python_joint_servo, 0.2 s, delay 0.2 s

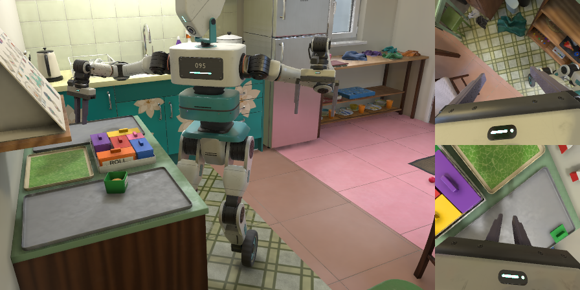R joints 124 117 -109 116 -105 99 3, 269 -573 108, 12 -12 -99, -8 -99 11, 28. L joints 126 121 -83 128 -83 115 -172, 225 500 220, 26 0 -97, 0 -100 0, 128. Torso joints 331. Base. Camera 1669 563 675, -88 -28 -39, -30 95 -2
right.servo_j([2.157, 2.045, -1.908, 2.029, -1.840, 1.736, 0.050])
right.gripper.move(0.028)
left.servo_j([2.191, 2.120, -1.456, 2.238, -1.452, 2.016, -3.006])
left.gripper.move(0.128)
torso.move(0.331)
base.move(0.000, 0.000, 0.000)

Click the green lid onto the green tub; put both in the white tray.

right.servo_j([2.164, 2.156, -1.806, 1.766, -1.934, 1.698, 0.035])
